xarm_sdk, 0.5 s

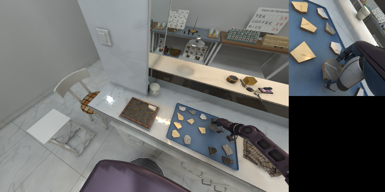R 526 -308 49, 2 1 -100, 81 59 2, 29, tips 12 10 104, 12 67 105, 5 37 57, -8 34 51, -17 33 47. Base. Camera 120 27 688, 56 25 -79, 41 -91 0
arm.set_servo_cartesian([526.2, -308.2, 48.8, 178.7, 0.2, 125.9])
arm.set_gripper_position(309)
arm.move_thumb(12.3, 9.9, 104.2)
arm.move_index(12.4, 66.9, 105.3)
arm.move_middle(5.1, 36.7, 57.2)
arm.move_ring(-8.1, 34.1, 51.2)
arm.move_little(-17.1, 32.5, 46.6)
base.move(0.0, 0.0, 0.0)

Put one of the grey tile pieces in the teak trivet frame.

arm.set_servo_cartesian([513.8, -189.3, 67.6, 178.6, -0.1, 133.2])
arm.set_gripper_position(151)
arm.move_thumb(12.5, 17.8, 103.6)
arm.move_index(13.0, 59.3, 104.7)
arm.move_middle(5.1, 36.7, 55.1)
arm.move_ring(-8.1, 34.1, 49.6)
arm.move_little(-17.2, 32.5, 45.4)
